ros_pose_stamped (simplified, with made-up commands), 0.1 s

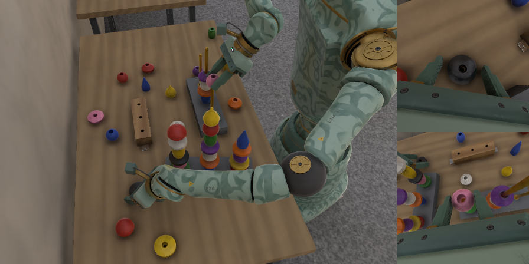R 448 92 207, 63 12 -77, 16 -99 -1, 41. L 680 333 21, 52 -37 -77, -58 -81 0, 75. Base. Camera 529 777 826, -3 -62 -78, -100 6 0
right_pose: {position: {x: 0.4484, y: 0.0916, z: 0.2072}, orientation: {x: -0.937, y: -0.076, z: -0.338, w: 0.034}}
right_gripper: {position: 0.0410}
left_pose: {position: {x: 0.6799, y: 0.3325, z: 0.0207}, orientation: {x: 0.895, y: -0.289, z: 0.324, w: 0.103}}
left_gripper: {position: 0.0745}
base: {forward: 0.0000, left: 0.0000, turn_left: 0.000}

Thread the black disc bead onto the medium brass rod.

right_pose: {position: {x: 0.4479, y: 0.0919, z: 0.1666}, orientation: {x: -0.937, y: -0.076, z: -0.338, w: 0.035}}
right_gripper: {position: 0.0386}
left_pose: {position: {x: 0.6813, y: 0.3316, z: 0.0180}, orientation: {x: 0.895, y: -0.289, z: 0.324, w: 0.104}}
left_gripper: {position: 0.0525}
